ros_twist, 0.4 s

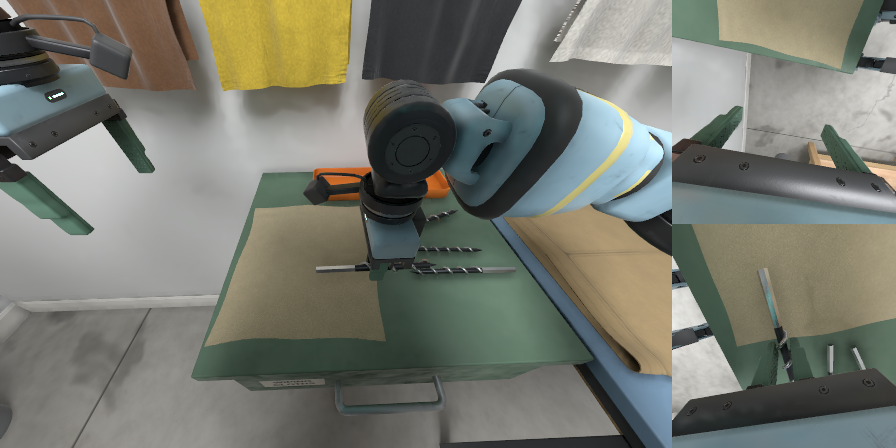R 442 -61 862, 0 0 -100, 100 5 0, 18. L 470 278 986, 2 0 -100, -100 0 -2, 110. Base. Head 0 45. Camera 242 0 1154, 71 0 -71, 0 -100 0

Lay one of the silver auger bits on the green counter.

right_twist: {linear: {x: 0.065, y: 0.173, z: 0.004}, angular: {x: -0.01, y: 0.01, z: -0.02}}
right_gripper: {position: 0.000}
left_twist: {linear: {x: 0.000, y: 0.000, z: 0.000}, angular: {x: 0.00, y: 0.00, z: 0.00}}
left_gripper: {position: 0.110}
cmd_vel: {linear: {x: 0.000, y: 0.000}, angular: {z: 0.000}}
head: {pan: 0.00, tilt: 0.00}
